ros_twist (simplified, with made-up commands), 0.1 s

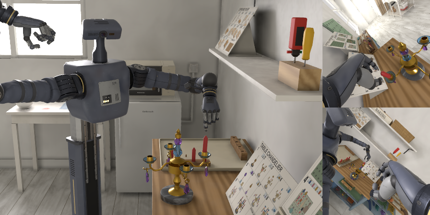R 220 -381 689, 17 30 -94, 47 81 34, 13, tips 18 27 107, 18 67 108, 6 43 74, -10 40 66, -22 39 60. L 545 194 323, 2 -5 -100, -65 76 -5, 16, tips 15 -25 124, 15 -69 126, 6 -43 74, -10 -40 66, -22 -39 59. Base. Camera 1444 -1075 829, -65 71 -26, 73 68 1

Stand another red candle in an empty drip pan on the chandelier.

right_twist: {linear: {x: 0.000, y: 0.000, z: 0.000}, angular: {x: 0.00, y: 0.00, z: 0.00}}
right_gripper: {position: 0.013}
right_thumb: {thumb_x: 0.000, thumb_y: 0.000, thumb_z: 0.000}
right_index: {index_x: 0.000, index_y: 0.000, index_z: 0.000}
right_middle: {middle_x: 0.000, middle_y: 0.000, middle_z: 0.000}
right_ring: {ring_x: 0.000, ring_y: 0.000, ring_z: 0.000}
right_little: {little_x: 0.000, little_y: 0.000, little_z: 0.000}
left_twist: {linear: {x: -0.140, y: 0.130, z: -0.073}, angular: {x: 0.04, y: -0.01, z: -0.55}}
left_gripper: {position: 0.016}
left_thumb: {thumb_x: 0.000, thumb_y: 0.000, thumb_z: 0.000}
left_index: {index_x: 0.000, index_y: 0.000, index_z: 0.000}
left_middle: {middle_x: 0.000, middle_y: 0.000, middle_z: 0.000}
left_ring: {ring_x: 0.000, ring_y: 0.000, ring_z: 0.000}
left_little: {little_x: 0.000, little_y: 0.000, little_z: 0.000}
cmd_vel: {linear: {x: 0.000, y: 0.000}, angular: {z: 0.00}}
